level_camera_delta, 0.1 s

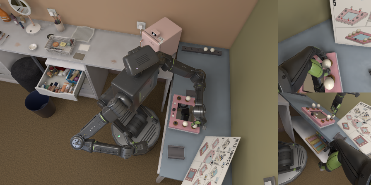R 15 1376 358, -3 96 27, 97 -3 22, 26, tips 15 18 124, 15 75 126, 6 43 74, -10 40 66, -21 39 59. L 407 1352 492, -34 94 -7, -92 -34 -19, 35, tips 15 -21 124, 24 -72 126, 7 -72 125, -10 -40 66, -22 -39 59. Base. Camera 1441, 0 87 49, 100 0 0

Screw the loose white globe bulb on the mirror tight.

R500500500500500500499t500500500i500500500m500500500r500500500l499500500 L501500499500505500491t500496500i500506500m500505500r499500500l501500500 B500500500
